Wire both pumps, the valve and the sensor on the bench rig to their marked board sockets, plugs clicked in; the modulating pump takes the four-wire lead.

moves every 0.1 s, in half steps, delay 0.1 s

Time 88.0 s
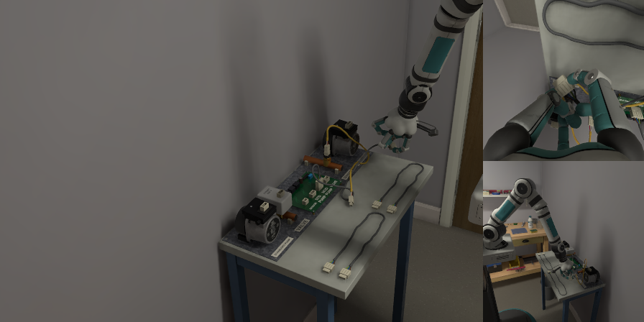C531 R603723640480591536402484488039t500528600i522493646m516522608r484522608l482497644e635576573

R489466528498516533500
R484468528498518533500
R479468525497518535500
R476470523493518533500
R471472523491518532500
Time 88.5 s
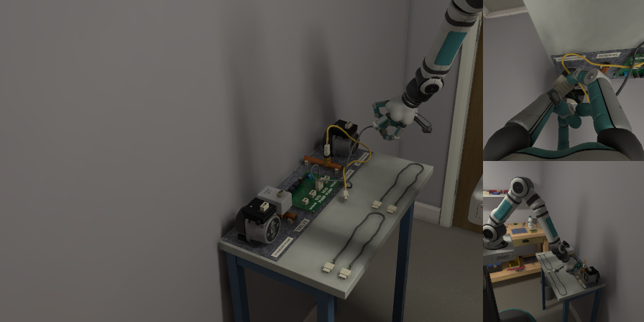C531 R598714648459583539411454505039t500528600i522492646m516522608r484522608l482498644e641575573

R469474522489518533500
R468474521487520532500
R467472523486520529500
R465474522484518528500
R465478522482518529500
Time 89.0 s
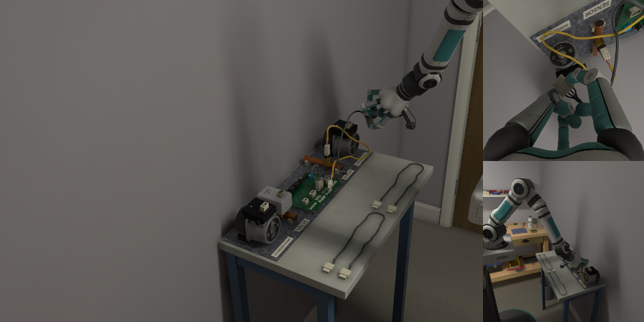C531 R588707654444573538430433526039t500528600i522491646m516522608r484522608l482498644e641576575

R462482522480518528500
R460492523480516523500
R460500523482514520500
R466508520490508513500
R473512515
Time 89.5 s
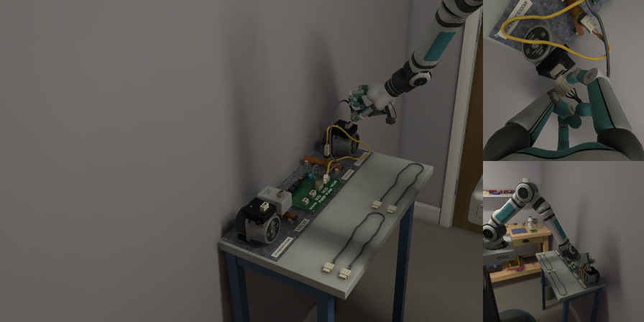C531 R577705661434567535451427548039t500528600i522491646m516522608r484522608l482498644e639581580

R484508507
hold
hold
R503498499499500502500
hold
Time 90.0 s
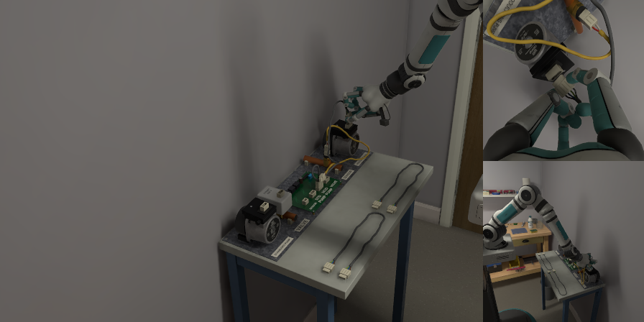C531 R574707662434566535452426548039t500528600i522491646m516522608r484522608l482498644e637584582

R501498498
hold
hold
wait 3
R499498497
hold
